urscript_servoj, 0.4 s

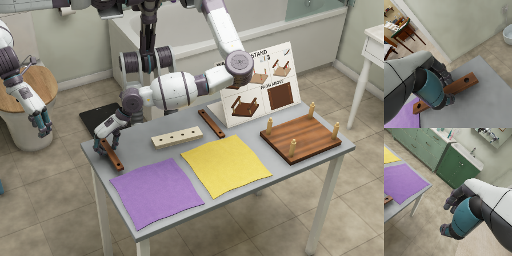R joints 78 94 -64 107 99 -52 -12, 578 -555 1119, 0 1 -100, 92 39 0, 40, tips 21 28 153, 34 88 155, 9 89 154. L joints 82 8 -101 101 49 -48 27, 448 -311 842, 0 1 -100, -20 98 1, 23, tips 21 -35 153, 34 -77 155, 9 -78 154. Torso joints 530. Base. Camera 1981 -495 2221, -72 26 -64, 32 95 2
servoj([1.3612, 1.6355, -1.1210, 1.8697, 1.7230, -0.9019, -0.2063]) # right
rq_move(170) # right
set_thumb([0.021, 0.028, 0.153]) # right
set_index([0.034, 0.088, 0.155]) # right
set_middle([0.009, 0.089, 0.154]) # right
servoj([1.4357, 0.1309, -1.7680, 1.7641, 0.8517, -0.8298, 0.4665]) # left
rq_move(206) # left
set_thumb([0.021, -0.035, 0.153]) # left
set_index([0.034, -0.077, 0.155]) # left
set_middle([0.009, -0.078, 0.154]) # left
set_torso([0.530])
set_base([0.000, 0.000, 0.0000])

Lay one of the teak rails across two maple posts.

servoj([1.3608, 1.6354, -1.1212, 1.8699, 1.7221, -0.9024, -0.2059]) # right
set_thumb([0.022, 0.028, 0.153]) # right
set_index([0.034, 0.088, 0.154]) # right
set_middle([0.010, 0.089, 0.155]) # right
servoj([1.4954, 0.3429, -1.7896, 1.9370, 0.8951, -0.7940, 0.4247]) # left
rq_move(238) # left
set_thumb([0.023, -0.052, 0.148]) # left
set_index([0.032, -0.067, 0.152]) # left
set_middle([0.008, -0.072, 0.152]) # left
set_base([0.000, 0.000, -0.0002])
